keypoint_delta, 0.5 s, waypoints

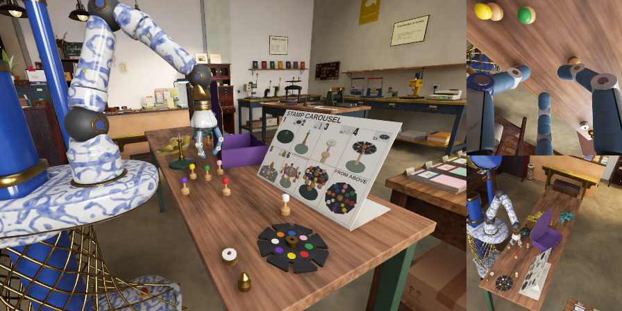R -105 225 727, 0 100 1, 72 1 -70, 41, tips 0 -29 146, 25 14 146, -25 14 147. Base. Camera 1191, -1 32 95, 100 4 0

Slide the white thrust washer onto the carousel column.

R551546315498500501503499494t500500500i501500500m500500500 B500500500
